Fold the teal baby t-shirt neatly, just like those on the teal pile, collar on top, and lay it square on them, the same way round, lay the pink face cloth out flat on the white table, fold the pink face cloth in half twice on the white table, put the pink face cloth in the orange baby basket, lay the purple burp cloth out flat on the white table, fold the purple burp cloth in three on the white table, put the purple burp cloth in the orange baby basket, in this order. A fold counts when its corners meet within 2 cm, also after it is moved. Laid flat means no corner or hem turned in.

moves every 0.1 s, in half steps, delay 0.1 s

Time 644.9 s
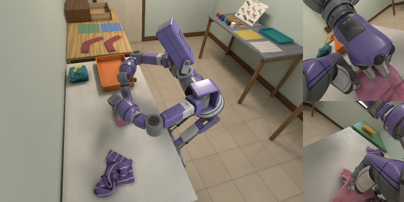C546 R479737462500600500528500404003t515532625i521550625m506550626r487548622e488693555 L458737458500600500528500404004t517468624i522449626m508449626r487453622e519688388

hold
R500496500 L498494499
R500490500 L498490499e498486499
R500482500 L500482500
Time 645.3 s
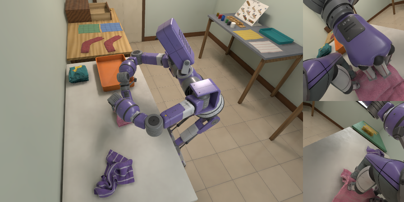C546 R479736462500600500528500404003t515532625i521550625m506550626r487548622e488693555 L458737458500600500528500404004t517468624i522449626m508449626r487453622e519687388

R500478500 L502478501
R500472500 L500470500
R500468500 L498466499
R500466500e496478499 L498466499501498498500
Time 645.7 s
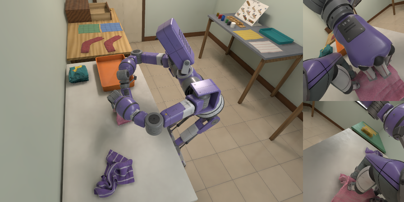C546 R479731462500600500528500404003t515532625i521550625m506550626r487548622e488691555 L458732458499600500528500404004t517468624i522449626m508449626r487453622e519684387

R500466500 L500464500
R500466500 L500466500
R500466500 L500466500
R500470500 L500470500
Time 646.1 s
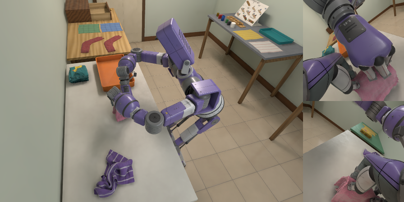C546 R479724462500600500528500404003t515532625i521550625m506550626r487548622e487687555 L458724458500600500529500404004t517468624i522449626m508449626r487453622e519681387

R500474500 L500472500
R500480500 L500480500
R500486500 L500486500
R501492498
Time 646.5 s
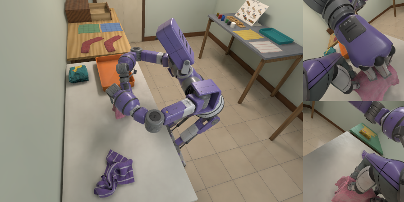C546 R479719462500600500528500404003t515532625i521550625m506550626r487548622e487685555 L458719458500600500529500404004t517468624i522449626m508449626r487453622e518678387

hold
R500500500 L498500499
hold
hold
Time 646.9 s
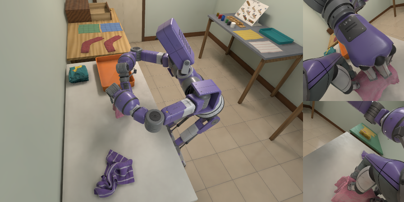C546 R479719462500600500528500404003t515532625i521550625m506550626r487548622e486685554 L458719458500600500529500404004t517468624i522449626m508449626r487453622e518678387

hold
hold
hold
hold
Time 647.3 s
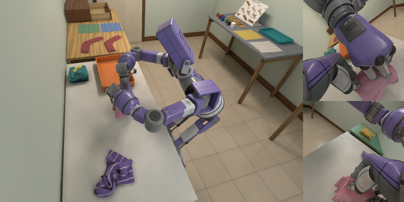C546 R479719462500600500528500404003t515532625i521550625m506550626r487548622e487685554 L458719458500600500529500404004t517468624i522449626m508449626r487453622e518678387

hold
hold
hold
hold
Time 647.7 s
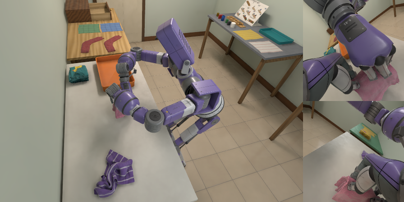C546 R479719462500600500528500404003t515532625i521550625m506550626r487548622e487685554 L458719458500600500529500404004t517468624i522449626m508449626r487453622e518678387

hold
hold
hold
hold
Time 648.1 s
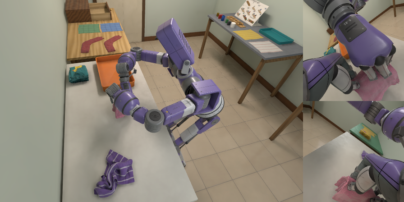C546 R479719462500600500528500404003t515532625i521550625m506550626r487548622e487685554 L458719458500600500529500404004t517468624i522449626m508449626r487453622e518678387

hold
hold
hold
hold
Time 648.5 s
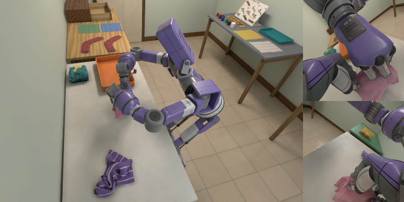C546 R479719462500600500528500404003t515532625i521550625m506550626r487548622e487685554 L458719458500600500529500404004t517468624i522449626m508449626r487453622e518678387

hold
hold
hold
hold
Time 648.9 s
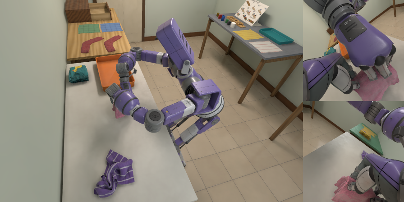C546 R479719462500600500528500404003t515532625i521550625m506550626r487548622e487685554 L458719458500600500529500404004t517468624i522449626m508449626r487453622e518678387

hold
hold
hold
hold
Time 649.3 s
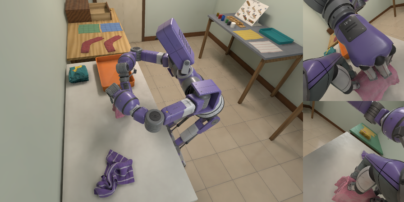C546 R479719462500600500528500404003t515532625i521550625m506550626r487548622e487685554 L458719458500600500529500404004t517468624i522449626m508449626r487453622e518678387

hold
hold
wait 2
R502504497502500501500 L501504498502500501500
R503510492504500501500 L503508495506500502500
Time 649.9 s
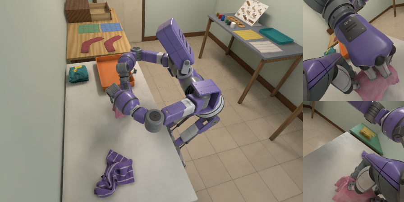C546 R479719462500600500528500404003t515532625i521550625m506550626r487548622e487685554 L458719458500600500529500404004t517468624i522449626m508449626r487453622e518678387

R505516489509500501500 L506516487508500503500
R505518484512500503500 L506520483512502503500
R507522478514500504500 L507522478514502504500
R509522472516500505500 L506522476516500505500e528528468
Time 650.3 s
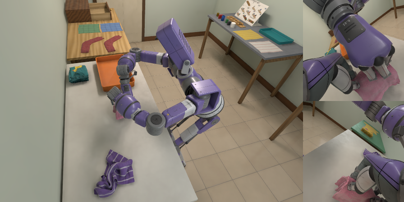C546 R480722460499600506528506404003t515532625i521550625m506550626r487548622e485685551 L459722456498600506528506404004t517468624i522449626m508449626r487453622e521681384

R508520469517500506500 L507520471518500505500e532528466
R509518468517500506500 L509518468518500505500
R510518466518500505500 L510518466518500505500
R510516466517500504500 L510518466518500505500
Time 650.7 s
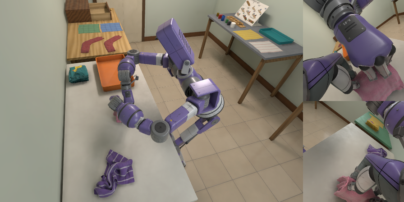C546 R482726454495598518528518406003t515532625i521549625m506549626r487548622e481684541 L461726451495598518528518406004t517467624i522448626m509448626r487453622e527688377

R510516466516500505500e490486446 L510516466517500504500
R509514468514500504500 L510516466514500504500
R512514467514500504500 L509516468514500504500
R511516469514500504500 L509516468514500504500
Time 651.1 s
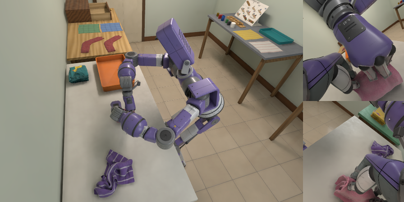C546 R484729448492595529527530409002t515532625i521549625m506549626r487548622e479681528 L463729444491595529527530409004t517467624i522448626m509448627r487453622e534694372

R509516468511500505500 L509516468512500503500
R509516468509500504500 L509516468512500503500
R509516468509500504500 L509518468511500502500
R509518468509500504500 L511520469509500504500
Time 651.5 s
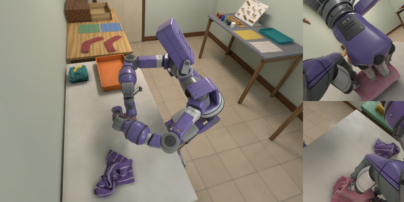C546 R486733442490592537526539412002t515531625i521549625m506549626r487548622e479681518 L464732438489592538526539412004t518467624i522448626m509448627r487453622e540700369

R510520470508500503500 L510520470508500503500
R510520470508500503500 L509522472508500503500
R509520472506500502500 L507522471506500502500e516510494
R510522470506500502500 L508522469506500502500e516508494
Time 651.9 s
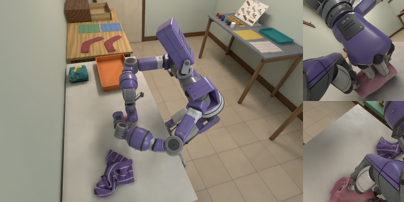C546 R487736435488589543525545414002t514531625i521549625m506549626r487547622e480682508 L466736432487589543525545414003t518467624i522448626m509448627r487453622e545704367

R509522472506500502500 L507520471506500502500e515510495
R510522470506500502500 L509522472506500502500e514514497
R509522472506500502500 L509522472506502502500
R509522472505500503500 L509524472506500502500
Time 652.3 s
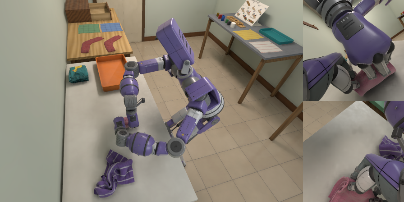C546 R489741430487587547525549416002t514531625i521549625m506549626r487547622e482684500 L468741426486587547525549416003t518467624i522448626m509448627r487453622e548706366

R509522472505500503500 L509522472506500502500
R509522472 L509522472504500501500
R510520470e513502468 L509520472
R509518472502500501500 L507518471
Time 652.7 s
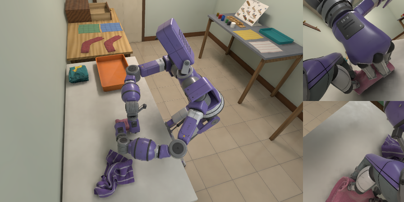C546 R491745424486585550524552418002t514531625i521549625m506549626r487547622e485686492 L470745420485585550524552418003t518467624i522448626m509448627r487453622e551709366

R507516474 L506516473
R508514477 L508514477
R505510482 L506512483
R503506488 L503508488
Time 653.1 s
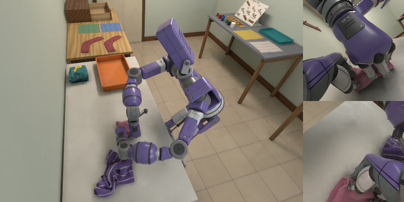C546 R493749418486585551524553419002t514531625i521549625m506549626r487547622e488687486 L471749415485585550524553418003t518467624i522448626m509448627r487453622e553710366

R502504494
hold
hold
hold
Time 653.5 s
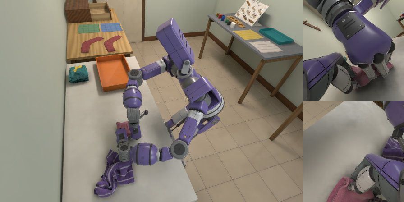C546 R493750417485585551524553418002t514531625i521549625m506549626r487547622e489687484 L472750413485585550524552418003t518467624i522448626m509448627r487453622e553710366

R499494504 L499494502502500501500
R497490508502498501500 L498488506503500502500
R496482514504498501500 L497478512506500502500
R494476520506500502500 L495472518506500502500
R493470526508500503500 L494466524508500503500e497492498
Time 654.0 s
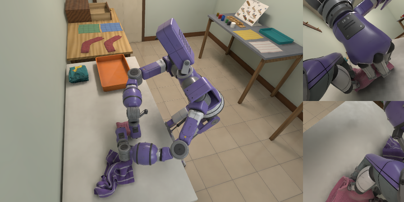C546 R492748418485584552524554419002t514531625i521549625m506549626r487547622e488686485 L471747414485584552524554419003t518466624i522448626m509448627r487453622e553710366

R491468528511500502500 L493462526509500504500
R490466530512500503500 L493462526512500503500
R490466530512500503500 L491462528514500504500
R489464531514500504500 L492462531514500504500
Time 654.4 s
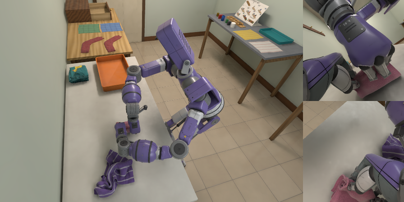C546 R491741424483581557523559423002t514531625i521548625m506549626r487547622e486682488 L470740420483580557522560423003t518466624i522448626m509448627r487453622e552709366

R491464532516500505500 L491464532514500504500
R491466532517500504500 L491466532516500505500
R491468532515500503500 L491468532516500505500
R489470536514500504500 L490470534514500504500
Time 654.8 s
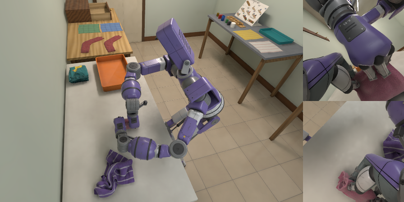C546 R489734431481574565521567429002t514531625i521548625m506549626r487547622e486677489 L468732427481574565520568429003t518466624i522448626m509448627r487453622e551710367

R490474537514500504500e495476511 L489472536514500504500
R489476538514500504500e496472514 L489474538514500504500
R488476540514500504500e495478516 L488476540514500504500e487520520
R487476542514500504500 L487476542512500503500e486520522
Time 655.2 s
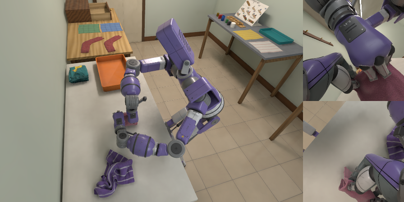C546 R486728439479567571519574436002t514531625i521548625m506548626r487547622e484672492 L466726434479566572518575436003t518466624i522448626m509447627r487453622e549713370

R487482542512500503500 L489482543512500503500
R486482543512500503500 L487480542512500503500
R486486543511500502500e494476527 L487486542511500502500e485524531
R486488543509500501500e496466528 L488488545508500503500e484522532
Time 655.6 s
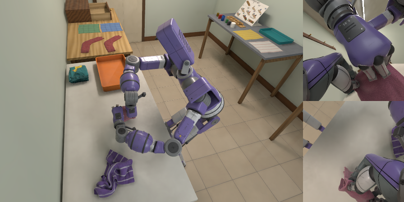C546 R484723448477560577517580443002t514531625i521548625m506548626r487547622e483669497 L463721443477559577516581443003t518466624i522448626m509447627r487453622e545717374

R487490546508500503500e495472530 L487490546508500503500
R487494546506500502500e492486535 L487492546506500502500
R487496546506500502500 L488496545506500502500
R487496542 L487496542
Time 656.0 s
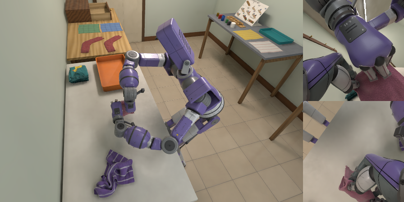C546 R481721458476556580516583447002t514531625i521548625m506548626r487547622e482664503 L460719453477555580515584447003t518466624i522448626m509447627r487453622e542720380

R489496536503500502500e498484529 L489498536503498502500
R491498528e501474520 L491498528
R494498520e502478511 L495498518
R498500511503502499500 L498500511
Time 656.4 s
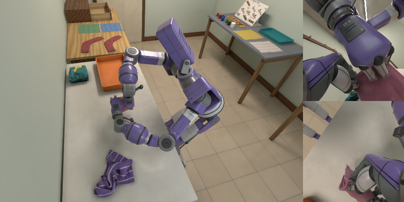C546 R478720465475554581515584449002t514531625i521548625m506548626r487547622e481661510 L458718460475553581515585449003t518465624i522448626m509447627r487453622e539722385

L499498504
hold
hold
hold
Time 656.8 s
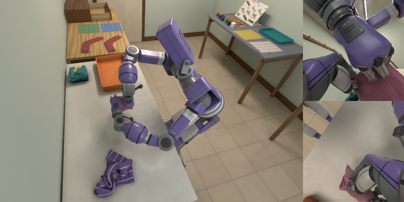C546 R478720467476553581515585449002t514531625i521548625m506548626r487547622e481660511 L458718462475553581515585449003t518465624i522448626m509447627r487453622e538722385

hold
hold
hold
hold
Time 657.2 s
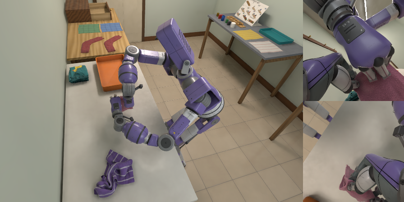C546 R478720467476553581515585449002t514531625i521548625m506548626r487547622e481660510 L458718462475553581515585449003t518465624i522448626m509447627r487453622e538722385

hold
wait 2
R500506500 L500506500
R500512500 L500512500
R501520498 L499520497501502498500
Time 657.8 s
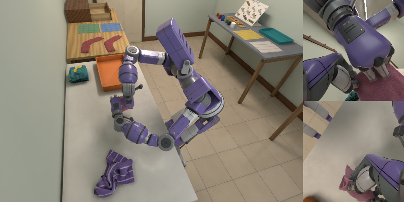C546 R478721467476553582515585449002t514531625i521548625m506548626r487547622e481660510 L458719462475553581515585449003t518465624i522448626m509447627r487453622e538722386

R503524495499498502500 L501524496
R503526492 L502528494
R505526489 L504528491
R505524484 L504524486
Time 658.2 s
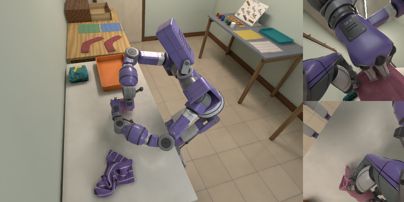C546 R478726466475553581515585449002t514531625i521548625m506548626r487547622e481663509 L458724461476553582515585449003t518465624i522448626m509447627r487453622e539724387

R506520480 L506520480
R506516476 L507516474
R510514470 L508514469
R511512469 L509512468e513496484
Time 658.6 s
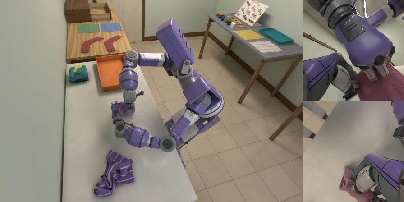C546 R480730461475553581515585449002t514531625i521548625m506548626r487547622e481666505 L459728456476553582515585449003t518465624i522448626m509447627r487453622e541726386

R509512468 L509512468
R509512468 L509512468
R511510469 L508510469
R511508469498500499500e510502470 L508508469
